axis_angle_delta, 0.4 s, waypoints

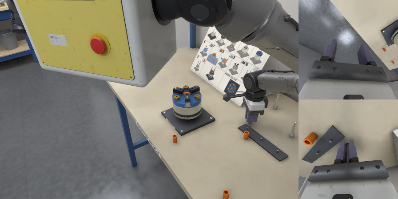R 395 -322 33, 0 0 -100, 92 39 0, 9. L 348 261 229, 0 0 -100, -1 -100 0, 60. Base. Camera -427 -365 698, 70 43 -58, 45 -88 -11

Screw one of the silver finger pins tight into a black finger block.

right position: -0.2 9.6 9.2; rotation: 0.00 0.00 1.00 26.4; gripper: 0.0
base: 0.0 0.0 0.0
